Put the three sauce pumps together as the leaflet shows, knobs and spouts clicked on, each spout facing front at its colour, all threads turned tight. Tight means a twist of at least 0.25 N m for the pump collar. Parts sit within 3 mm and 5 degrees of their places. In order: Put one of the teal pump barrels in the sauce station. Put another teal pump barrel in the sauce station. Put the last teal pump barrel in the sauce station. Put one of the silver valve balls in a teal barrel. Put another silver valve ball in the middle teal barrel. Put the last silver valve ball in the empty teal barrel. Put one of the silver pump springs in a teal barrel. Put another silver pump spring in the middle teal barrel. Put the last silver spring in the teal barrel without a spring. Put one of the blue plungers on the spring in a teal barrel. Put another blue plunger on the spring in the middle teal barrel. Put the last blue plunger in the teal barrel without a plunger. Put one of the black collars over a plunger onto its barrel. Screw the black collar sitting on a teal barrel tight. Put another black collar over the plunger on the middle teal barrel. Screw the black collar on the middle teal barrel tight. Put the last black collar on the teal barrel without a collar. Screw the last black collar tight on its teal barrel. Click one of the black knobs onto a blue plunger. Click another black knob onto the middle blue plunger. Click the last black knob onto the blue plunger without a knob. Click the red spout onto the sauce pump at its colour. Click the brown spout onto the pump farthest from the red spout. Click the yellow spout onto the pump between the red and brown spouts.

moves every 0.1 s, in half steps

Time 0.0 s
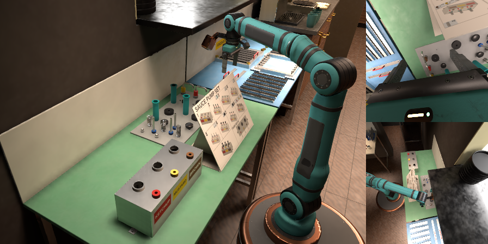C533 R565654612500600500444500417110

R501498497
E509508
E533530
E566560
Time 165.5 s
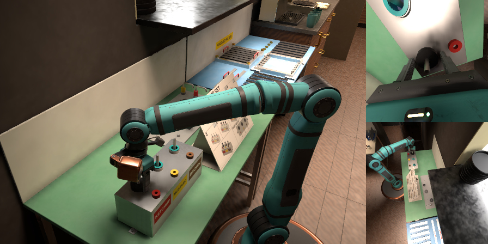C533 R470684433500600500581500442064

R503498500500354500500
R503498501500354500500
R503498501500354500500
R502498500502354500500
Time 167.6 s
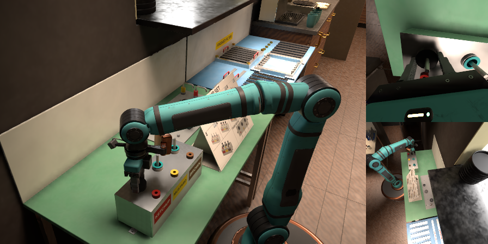C533 R470684433500600500523500597053

R502496501500624500500
R503496501500636500500
R504496502500640500500
R504496502500642500500
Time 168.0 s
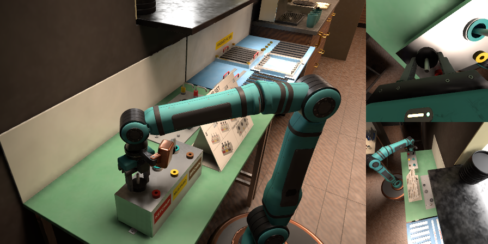C533 R470684433500600500581500558053

R503496502500642500500
R504496502500642500500
R503496503500642500500
R504496502500642500500
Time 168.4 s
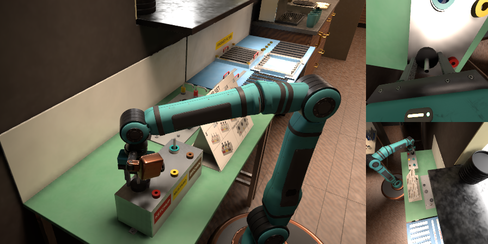C533 R470684433500600500600500493053

R504496501500642500500
R503496503500642500500
R504496502500642500500
R504496502500642500500
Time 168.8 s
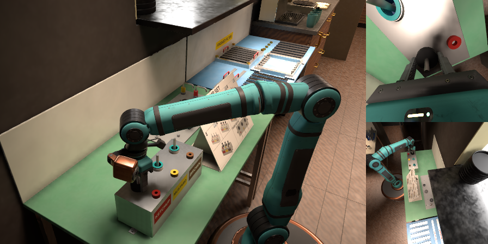C533 R470684433500600500558500418053

R503496502500642500500
R504496502500642500500
R504496501500642500500
R504496502500644500500
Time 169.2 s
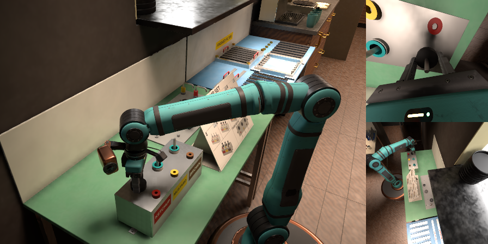C533 R470684433500600500483500401053

R504494501500644500500
R504494500500642500500
R504494502500642500500
R504494501500642500500
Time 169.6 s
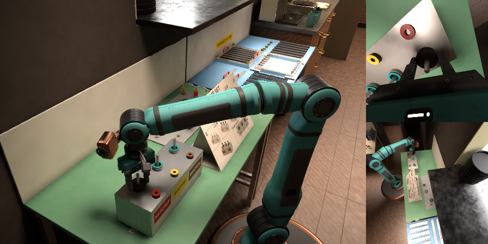C533 R470684433500600500418500443053

R503494502500634500500
R504494502500616500500
R504494501500596500500
R504494502500582500500
